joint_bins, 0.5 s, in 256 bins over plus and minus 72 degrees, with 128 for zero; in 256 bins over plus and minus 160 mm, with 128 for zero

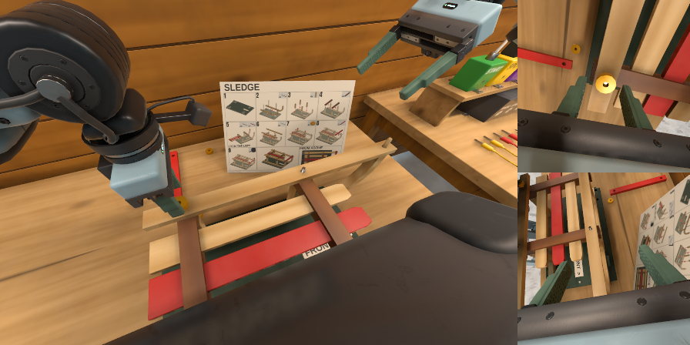R joints 153 78 -101 96 -38 92 119, 430 -356 370, -1 71 -71, 100 1 0, 96. L joints 138 26 -90 116 -71 89 2, 390 60 249, 0 0 -100, -100 -3 0, 48. Torso joints 379. Base. Head -20 52. Camera 195 -26 514, 58 -21 -79, -34 -94 0

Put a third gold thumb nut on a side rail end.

128 128 128 128 128 128 128 222 133 127 119 110 129 126 173 110 127 128 128 128 128 128
